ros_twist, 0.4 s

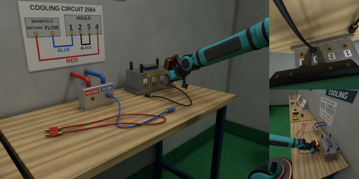R 586 -310 57, 66 -40 -64, 52 86 0, 17. Camera 238 853 383, 41 -86 -29, -90 -43 -2

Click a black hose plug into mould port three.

twist: {linear: {x: 0.024, y: -0.018, z: -0.001}, angular: {x: -0.01, y: -0.02, z: 0.00}}
gripper: {position: 0.000}
